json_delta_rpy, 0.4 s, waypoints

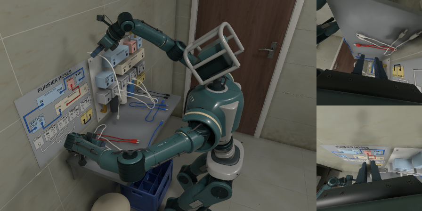R 562 129 1369, 71 19 -68, 27 -96 2, 13. L 495 278 985, 0 -74 -67, 100 -1 1, 28. Base. Camera -62 955 1763, 30 -78 -56, -93 -37 1

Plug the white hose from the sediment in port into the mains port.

{"right": {"position": {"x": -0.1, "y": 0.0, "z": 0.1}, "rotation": {"roll": -0.1, "pitch": 0.1, "yaw": 0.0}, "grip": 0.00}, "left": {"position": {"x": -0.2, "y": -0.3, "z": -0.1}}, "base": {"forward": -0.1, "left": 0.0, "turn_left": 0.0}}
